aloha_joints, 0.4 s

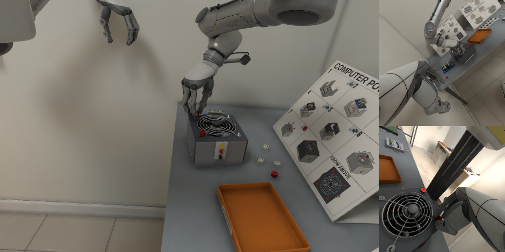R joints 69 28 -82 79 113 -87 -111, 531 -65 113, -4 0 -100, -99 15 4, 12, tips 16 35 134, 26 64 135, 6 64 135, -12 46 60. L joints 15 39 -4 134 65 -94 -9, 502 258 270, 0 -1 -100, -56 83 0, 49, tips 13 -18 134, 25 -84 135, 6 -84 135, -11 -84 131. Torso joints 849. Base. Camera -1 -447 438, 69 52 -50, 63 -77 7
[0.253, 0.689, -0.072, 2.330, 1.133, -1.641, -0.160, 0.47, 0.013, -0.018, 0.134, 0.025, -0.084, 0.135, 0.006, -0.084, 0.135, -0.011, -0.084, 0.131, 1.196, 0.482, -1.429, 1.385, 1.968, -1.520, -1.941, 0.12, 0.016, 0.035, 0.134, 0.026, 0.064, 0.135, 0.006, 0.064, 0.135, -0.012, 0.046, 0.060, 0.849, 0.000, 0.000, 0.000]

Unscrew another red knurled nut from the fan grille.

[0.254, 0.690, -0.070, 2.330, 1.136, -1.642, -0.160, 0.48, 0.013, -0.018, 0.134, 0.025, -0.084, 0.135, 0.007, -0.084, 0.135, -0.011, -0.084, 0.131, 1.096, 0.726, -1.400, 1.663, 1.929, -0.970, -1.253, 0.21, 0.015, 0.031, 0.134, 0.026, 0.069, 0.135, 0.006, 0.069, 0.135, -0.012, 0.045, 0.064, 0.848, 0.000, 0.000, 0.000]
